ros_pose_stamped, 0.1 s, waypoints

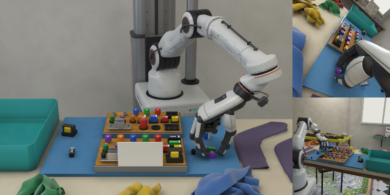R 735 -4 38, 0 0 -100, -29 -96 0, 26, tips 21 43 176, 34 90 178, 9 90 178, -14 57 93, -30 56 84. Base. Camera 1850 -422 684, -91 17 -37, 19 98 -1
pose: {position: {x: 0.7352, y: -0.0042, z: 0.0384}, orientation: {x: 0.989, y: -0.145, z: 0.000, w: 0.001}}
gripper: {position: 0.0260}
thumb: {thumb_x: 0.0213, thumb_y: 0.0429, thumb_z: 0.1765}
index: {index_x: 0.0336, index_y: 0.0903, index_z: 0.1778}
middle: {middle_x: 0.0090, middle_y: 0.0900, middle_z: 0.1777}
ring: {ring_x: -0.0137, ring_y: 0.0569, ring_z: 0.0935}
little: {little_x: -0.0299, little_y: 0.0555, little_z: 0.0844}
base: {forward: 0.0000, left: 0.0000, turn_left: 0.000}

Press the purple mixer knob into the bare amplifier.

pose: {position: {x: 0.7356, y: -0.0039, z: 0.0378}, orientation: {x: 0.989, y: -0.151, z: -0.003, w: 0.001}}
thumb: {thumb_x: 0.0215, thumb_y: 0.0436, thumb_z: 0.1767}
index: {index_x: 0.0342, index_y: 0.0896, index_z: 0.1777}
middle: {middle_x: 0.0091, middle_y: 0.0895, middle_z: 0.1768}
ring: {ring_x: -0.0138, ring_y: 0.0576, ring_z: 0.0928}
little: {little_x: -0.0305, little_y: 0.0557, little_z: 0.0837}
base: {forward: -0.0001, left: 0.0002, turn_left: 0.000}
